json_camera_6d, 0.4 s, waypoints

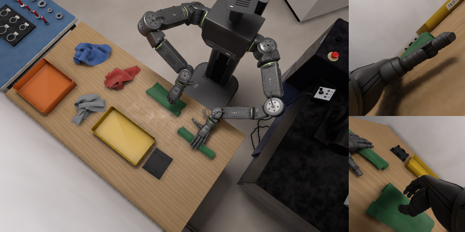R 12 -92 1260, 0 29 96, -62 75 -22, 27, tips 12 20 104, 18 59 105, 3 59 105, -11 59 102, -23 61 92. L 141 133 1315, -25 58 78, 57 -56 60, 81, tips 103 -4 28, 22 -122 80, 4 -129 85, -15 -122 81, -34 -105 69. Base. Camera 2095, 0 -28 -96
{"right": {"position": [0.012, -0.092, 1.260], "rotation": [0.781, 0.598, -0.179, -0.625, 0.749, -0.222], "gripper": 0.027, "thumb": [0.012, 0.020, 0.104], "index": [0.018, 0.059, 0.105], "middle": [0.003, 0.059, 0.105], "ring": [-0.011, 0.059, 0.102], "little": [-0.023, 0.061, 0.092]}, "left": {"position": [0.141, 0.133, 1.315], "rotation": [-0.784, -0.593, 0.185, 0.567, -0.563, 0.601], "gripper": 0.081, "thumb": [0.103, -0.004, 0.028], "index": [0.022, -0.122, 0.080], "middle": [0.004, -0.129, 0.085], "ring": [-0.015, -0.122, 0.081], "little": [-0.034, -0.105, 0.069]}, "base": [0.000, 0.000, 0.000]}

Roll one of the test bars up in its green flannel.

{"right": {"position": [0.012, -0.092, 1.260], "rotation": [0.779, 0.601, -0.180, -0.627, 0.747, -0.220], "gripper": 0.027, "thumb": [0.013, 0.019, 0.104], "index": [0.018, 0.060, 0.105], "middle": [0.003, 0.060, 0.105], "ring": [-0.011, 0.059, 0.102], "little": [-0.023, 0.061, 0.092]}, "left": {"position": [0.124, 0.156, 1.313], "rotation": [-0.784, -0.594, 0.182, 0.568, -0.566, 0.597], "gripper": 0.081, "thumb": [0.103, -0.003, 0.028], "index": [0.022, -0.121, 0.081], "middle": [0.003, -0.129, 0.086], "ring": [-0.015, -0.122, 0.082], "little": [-0.034, -0.103, 0.072]}, "base": [0.000, 0.000, 0.000]}
